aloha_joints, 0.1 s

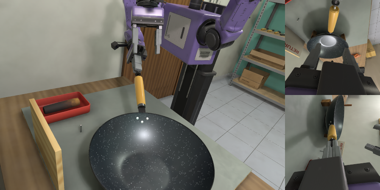R joints 119 -4 53 97 -44 21 -122, 451 255 181, 25 90 -34, -8 37 92, 4. L joints 164 33 22 105 -29 -100 -46, 476 345 288, 4 40 -92, -95 30 9, 60. Torso joints 664. Base. Camera 758 858 463, -44 -75 -50, -90 41 16
[2.854, 0.574, 0.376, 1.831, -0.506, -1.751, -0.802, 0.64, 2.081, -0.073, 0.933, 1.698, -0.775, 0.363, -2.127, 0.05, 0.664, 0.000, 0.000, 0.000]

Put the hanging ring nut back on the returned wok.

[2.853, 0.574, 0.375, 1.831, -0.507, -1.751, -0.802, 0.63, 2.078, -0.080, 0.932, 1.691, -0.773, 0.366, -2.127, 0.00, 0.664, 0.000, 0.000, 0.000]
